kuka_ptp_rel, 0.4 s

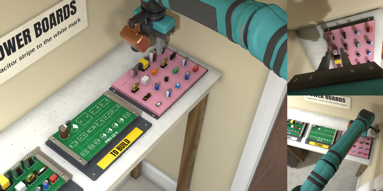R joints 10 20 85 -4 74 -107, 840 -160 49, 1 -8 -100, -99 -14 0, 31. Camera 173 539 873, 48 -48 -73, -68 -73 3

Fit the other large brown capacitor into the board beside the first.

PTP_REL {A1 -0.04, A2 0.03, A3 0.39, A4 -0.01, A5 -0.42, A6 0.07}
